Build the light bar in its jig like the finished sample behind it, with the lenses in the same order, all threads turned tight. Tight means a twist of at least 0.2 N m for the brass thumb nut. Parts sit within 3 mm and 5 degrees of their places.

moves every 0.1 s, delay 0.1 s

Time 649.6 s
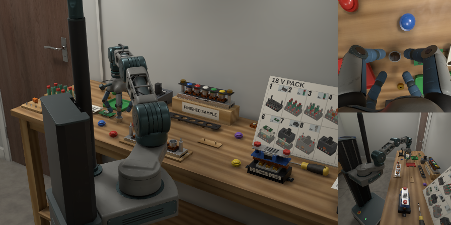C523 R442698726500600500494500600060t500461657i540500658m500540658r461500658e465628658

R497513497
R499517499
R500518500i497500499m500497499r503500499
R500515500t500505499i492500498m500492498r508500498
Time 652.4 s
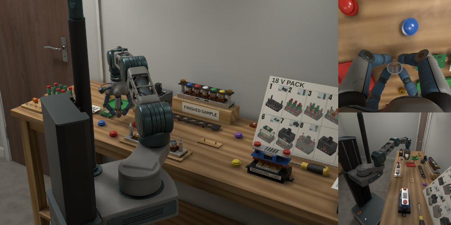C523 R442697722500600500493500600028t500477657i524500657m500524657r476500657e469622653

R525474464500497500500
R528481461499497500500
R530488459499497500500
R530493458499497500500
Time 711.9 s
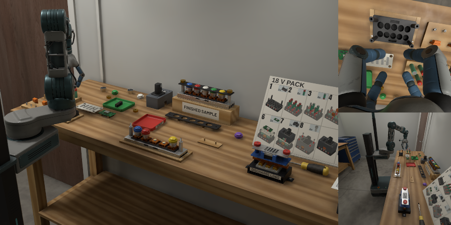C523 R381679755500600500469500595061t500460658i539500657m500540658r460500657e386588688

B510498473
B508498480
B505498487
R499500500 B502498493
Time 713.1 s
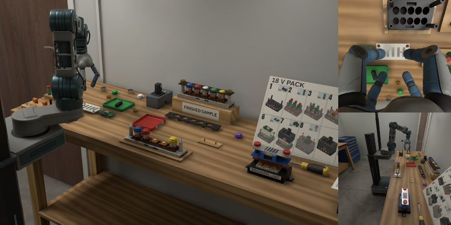C523 R398679756500600500482500598061t500460658i539500657m500540658r460500657e396588689

hold
hold
hold
hold
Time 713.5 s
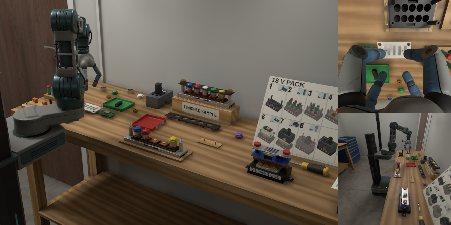C523 R399679757500600500481500598061t500460658i539500657m500540658r460500657e397588689

R501501507 B500500500
R502501515
R503503526
R503504534
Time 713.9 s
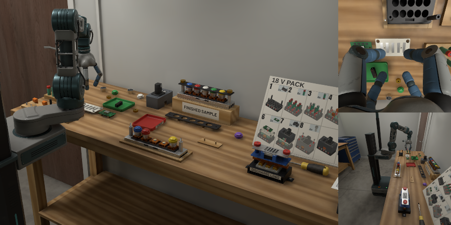C523 R400680763500600500481500598061t500460658i539500657m500540658r460500657e397589696

R505504543
R506505549
R507506552
R506506552
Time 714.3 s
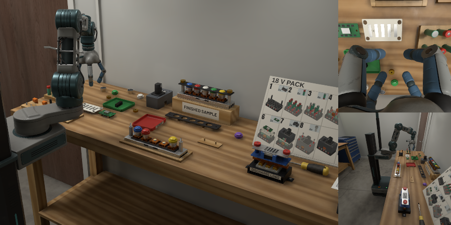C523 R402682780500600499481501598061t500460658i539500657m500540658r460500657e396592710

R506506552
R506506553
R507507553
R507510552
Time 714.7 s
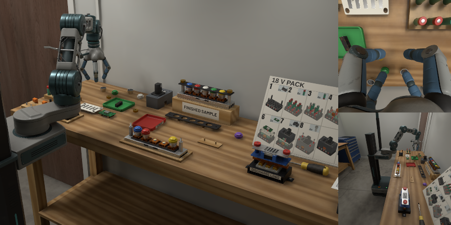C523 R404684802500600499481501598061t500460658i539500657m500540658r460500657e396601731

R506513551
R505517549
R504520540
R504522529
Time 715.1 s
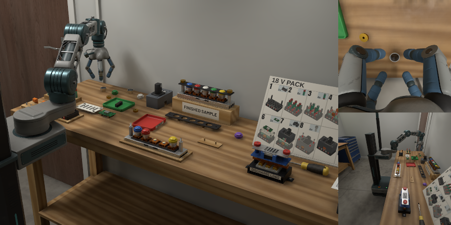C523 R407690823500600499481501598061t500460658i539500657m500540658r460500657e394616751

R503519517
R501515509
R500508504
hold
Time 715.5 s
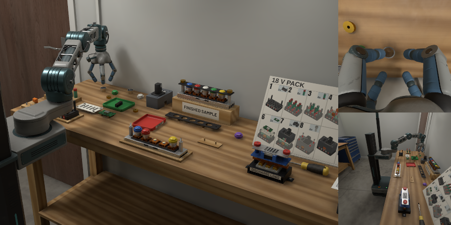C523 R408698830500600499481501598061t500460658i539500657m500540658r460500657e393627759

R500500500
hold
R500500499
R501501494
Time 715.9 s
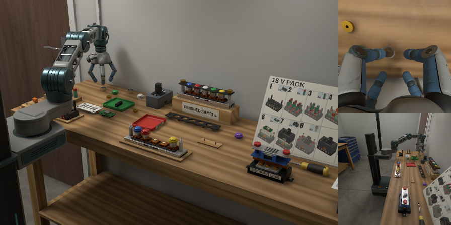C523 R408698830500600500482500598061t500460658i539500657m500540658r460500657e393627760

R502503489500499500500
R503508485
R502515486t500505500i496500501m500495500r505500500
R501519492
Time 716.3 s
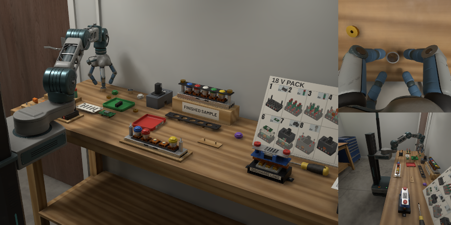C523 R409701825500600500481500598060t500460658i539500657m500540658r460500657e395623756

R500519497t500505500i496500500m500495500r505500500
R500515500t500502499
R500510500t500505499i493500498m500493498r507500498
Rt500502499i497500499m500497499r503500499e502504500
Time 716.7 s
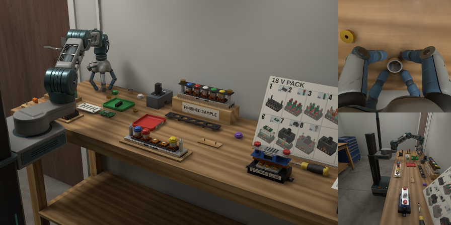C523 R409708824500600500481500598049t500466657i534500657m500534657r466500657e396624756

R500501500t500505499i492500498m500493498r507500498
Rt500499501i501500501m500502501r498500501
Rm500502501
Rt500502501i498500501m500498501r502500501
Rt500504501
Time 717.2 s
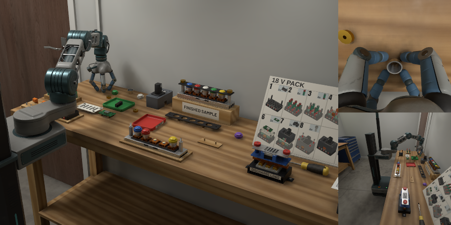C523 R409709824500600500481500598044t500468657i531500657m500531657r469500657e396625755

Rt500505500
Rt500505500i496500500m500496500r504500500
Rt500506499i496500500m500496500r504500500
Rt500506499i496500500m500496500r504500500
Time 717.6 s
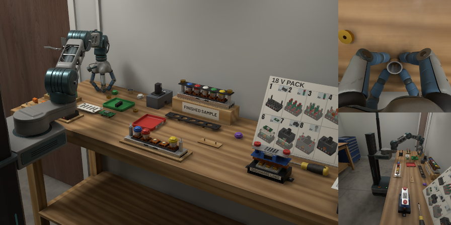C523 R409709824500600500481500598036t500473658i528500657m500528657r472500657e396625755

Rt500505500i496500500m500496500r504500500
Rt500499500i501500500m500501500r504500500
Rt500502499i496500498m500495498r504500498
Rt500506497i491500496m500490496r509500496
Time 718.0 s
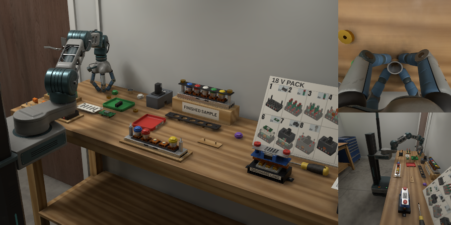C523 R409709824500600500481500598030t500476658i525500658m500526658r475500658e396625755

Rt500508496i488500495m500487495r510500495
Rt500506497i491500496m500491496r508500496
Rm500491496
hold
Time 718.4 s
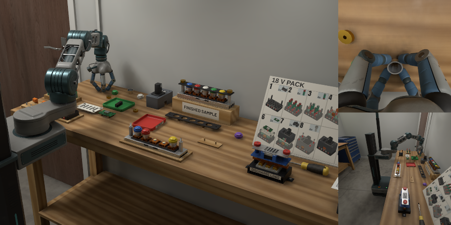C523 R409709824500600500481500598028t500477657i524500657m500525657r476500657e396625755

Rt500506498i491500497m500490496
Rr508500497
hold
R500496500t500507497i490500495r509500496
R500489499m500489495
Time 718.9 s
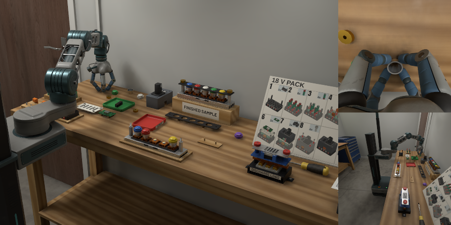C523 R409709824500600500481500598028t500477657i524500657m500525657r476500657e396625755

R501479497i489500495r510500496
R503470493
R508466484t500507497m500488495
R513465473
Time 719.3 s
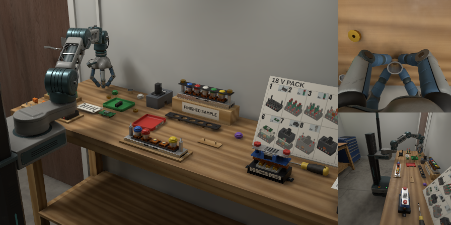C523 R409701823500600500481500598028t500477657i524500656m500524657r476500657e396621753

R517469463r511500496
R520477456t500508496i488500495m500487494r511500495
R522485453
R523491451t500508497
